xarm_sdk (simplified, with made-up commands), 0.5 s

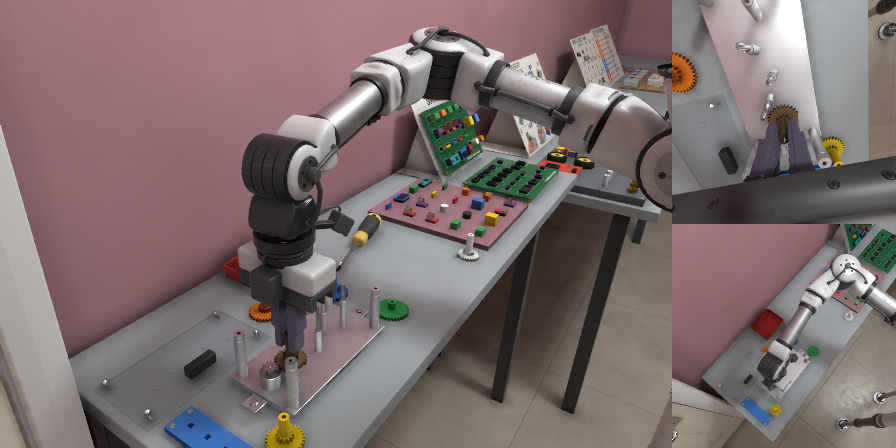R 458 444 866, 0 -1 -100, -95 -33 0, 10. Base. Camera 12 692 1275, 73 -52 -44, -58 -82 1
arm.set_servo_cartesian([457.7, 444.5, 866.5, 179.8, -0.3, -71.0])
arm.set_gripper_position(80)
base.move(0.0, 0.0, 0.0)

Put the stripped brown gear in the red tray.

arm.set_servo_cartesian([458.2, 444.9, 913.7, 179.8, -0.3, -70.9])
arm.set_gripper_position(2)
